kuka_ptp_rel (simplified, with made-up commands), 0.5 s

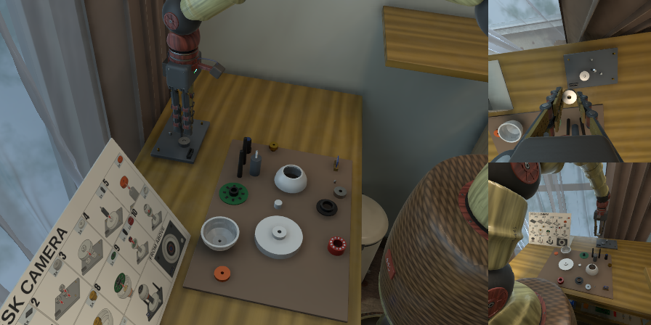R joints 26 40 25 64 1 51 -13, 673 -315 137, 0 1 -100, -24 -97 -1, 29. Torso joints 271. Camera 541 537 829, -2 -72 -69, -100 -4 6

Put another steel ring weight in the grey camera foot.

PTP_REL {A1 3.36, A2 18.14, A3 -8.30, A4 -18.35, A5 -0.25, A6 8.25, A7 -7.22}
GRIP(18.0)
